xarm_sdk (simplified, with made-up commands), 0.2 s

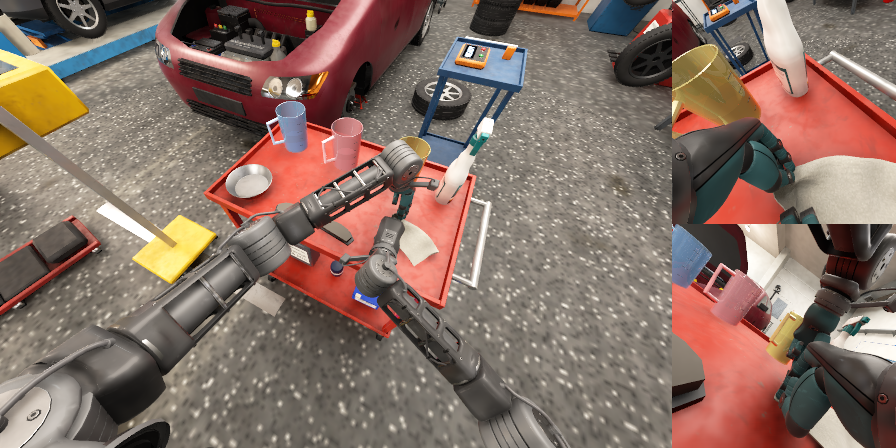R 599 54 861, 52 2 -85, 85 5 52, 0, tips 21 45 80, 17 48 124, 6 44 75, -10 40 67. L 659 32 883, -36 -14 -92, -93 4 35, 0, tips 17 -40 124, 24 -51 125, 6 -51 125, -10 -41 62. Camera 222 31 1445, 48 24 -84, 45 -89 0
right.set_servo_cartesian([598.5, 53.6, 860.8, 148.7, 0.5, 92.8])
right.set_gripper_position(0)
right.move_thumb(21.1, 44.6, 80.2)
right.move_index(17.3, 48.5, 124.5)
right.move_middle(5.8, 43.6, 74.6)
right.move_ring(-10.2, 40.0, 66.6)
left.set_servo_cartesian([658.7, 32.3, 883.0, 159.1, -8.3, -89.2])
left.set_gripper_position(0)
left.move_thumb(17.1, -40.0, 124.4)
left.move_index(23.9, -51.5, 125.1)
left.move_middle(6.4, -51.2, 125.0)
left.move_ring(-10.1, -40.6, 62.5)

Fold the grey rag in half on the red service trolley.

right.set_servo_cartesian([597.8, 53.6, 858.7, 148.9, 0.5, 92.9])
right.move_thumb(21.8, 44.0, 80.3)
right.move_index(16.8, 50.5, 125.0)
right.move_middle(5.8, 43.6, 74.5)
right.move_ring(-10.3, 40.0, 66.5)
left.set_servo_cartesian([658.4, 32.4, 882.9, 159.0, -8.3, -89.2])
left.move_thumb(15.3, -41.9, 123.8)
left.move_index(22.9, -49.7, 124.6)
left.move_middle(6.6, -51.1, 124.5)
left.move_ring(-10.1, -40.6, 61.7)
